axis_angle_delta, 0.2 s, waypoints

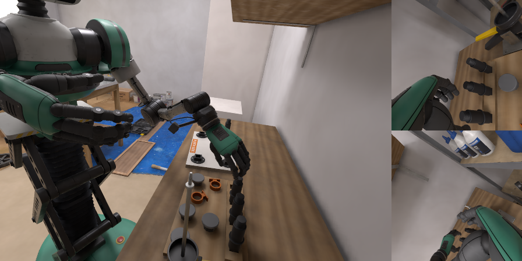R 459 -52 410, 17 99 -3, 91 -17 -39, 96, tips 15 -12 123, 21 106 124, 4 106 125, -13 107 122, -28 104 102. L 579 234 173, 23 32 -92, -91 40 -9, 60, tips 15 -10 124, 21 -84 125, 4 -84 125, -12 -85 122, -28 -87 109. Base. Camera 748 -215 503, -51 75 -42, 80 59 9

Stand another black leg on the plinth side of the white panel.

right position: 0.0 0.0 0.0
left position: 0.4 0.6 -1.4; gripper: 5.0; thumb: 0.0 -0.5 0.0; index: 0.0 0.5 0.0; middle: 0.1 0.5 0.0; ring: 0.0 0.5 0.0; little: 0.0 0.6 0.0
base: 0.0 0.0 0.0
